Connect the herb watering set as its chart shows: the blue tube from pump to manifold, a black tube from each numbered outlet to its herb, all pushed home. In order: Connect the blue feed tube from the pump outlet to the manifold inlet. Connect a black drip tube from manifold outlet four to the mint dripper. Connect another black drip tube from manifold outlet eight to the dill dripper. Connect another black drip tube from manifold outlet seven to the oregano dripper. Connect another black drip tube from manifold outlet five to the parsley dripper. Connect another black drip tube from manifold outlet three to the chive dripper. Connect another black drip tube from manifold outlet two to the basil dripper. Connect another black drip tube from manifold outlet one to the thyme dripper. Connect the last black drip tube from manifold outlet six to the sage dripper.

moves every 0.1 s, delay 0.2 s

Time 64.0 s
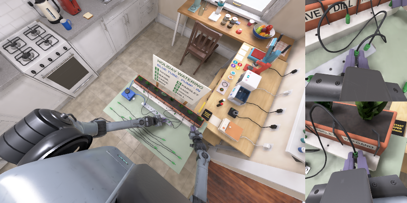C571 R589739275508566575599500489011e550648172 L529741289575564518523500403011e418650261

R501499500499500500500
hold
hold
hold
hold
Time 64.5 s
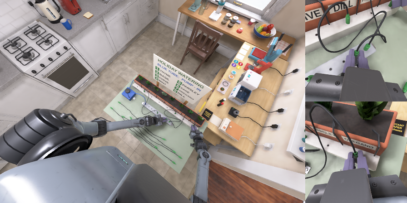C571 R593739271509566574599500488011e553648169 L533740286575564517522500402011e422649260

L502499500
hold
hold
R501499500501500500510 L502500500500500500510
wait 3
R499502499 L499501500
hold
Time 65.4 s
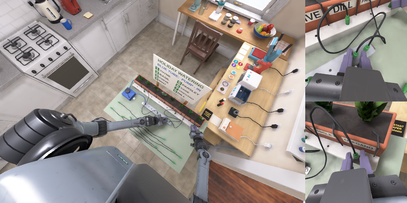C571 R593739272509566575599500488021e554648169 L534740286575564517522500402021e423649260

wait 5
L499501500
hold
hold
hold
R500497497 L497497499
R500493493499500500500 L493494499
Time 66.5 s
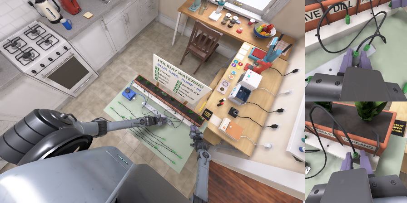C571 R593739272509566575599500488021e553648169 L533741286574565517522500402021e423649260

R499488489497499499500 L490488498501502502500
R498483488495497498500 L489482497502503506500
R499479491492496496500 L490476497504504510500
R499477494489495495504 L491474498505506512500
R498478494487493494500 L489479500505507514500
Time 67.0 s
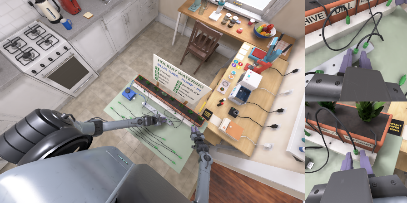C571 R592731266509571570600496492021e553646160 L528733285569570516518505402021e414648261

R497482492485493493500 L486486502506507515500
R494491487485493493500 L481494502506508516500
R491499483485493494500 L474502502506508516500
R489505479485493494500 L472506503506507515500
R489507478485493493500 L472507503505507515500
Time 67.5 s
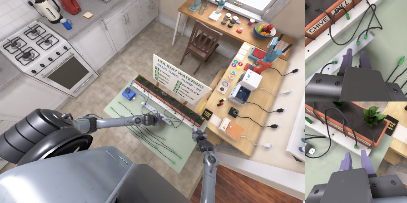C571 R590724262510585552599484506025e558644155 L520726285551584516502517402021e408645266

R489508478485493493500 L473506503505507516500
R490507479485493493500 L472506503506507516500
R489507478485493494500 L472507502506508516500
R488508478485493494500 L472508502506508516500
R489509478485493493500 L472507503506507515500
